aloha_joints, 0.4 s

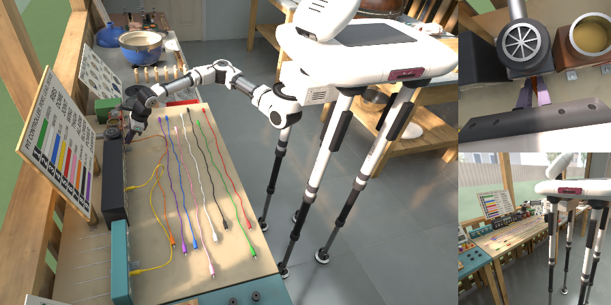R joints 67 96 -93 92 83 -60 28, 861 -195 56, 49 1 -87, 1 -100 0, 11. Torso joints 602. Base. Camera 766 849 882, -25 -70 -67, -96 29 5
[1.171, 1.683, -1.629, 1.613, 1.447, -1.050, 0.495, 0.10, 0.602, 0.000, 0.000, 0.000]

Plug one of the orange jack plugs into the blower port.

[1.174, 1.681, -1.627, 1.615, 1.452, -1.053, 0.493, 0.21, 0.602, 0.000, 0.000, 0.000]
